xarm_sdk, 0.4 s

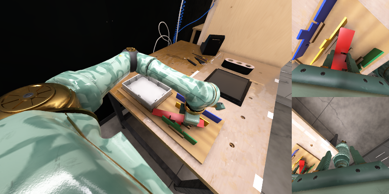R 399 -348 253, 0 0 -100, -50 -86 0, 59. L 442 85 50, 20 0 -98, -87 -45 -18, 37. Base. Head 46 48. Camera 139 56 468, 47 48 -74, 72 -70 0
right.set_servo_cartesian([399.5, -348.2, 253.4, 179.9, 0.1, -30.2])
right.set_gripper_position(453)
left.set_servo_cartesian([441.8, 85.4, 50.2, -169.5, -5.1, -63.5])
left.set_gripper_position(286)
base.move(0.0, 0.0, 0.0)
head.move(45.7, 48.0)

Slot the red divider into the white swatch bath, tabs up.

right.set_servo_cartesian([399.0, -347.7, 254.0, 179.9, 0.1, -29.7])
right.set_gripper_position(234)
left.set_servo_cartesian([441.1, 86.2, 134.5, -169.4, -4.9, -63.6])
left.set_gripper_position(209)
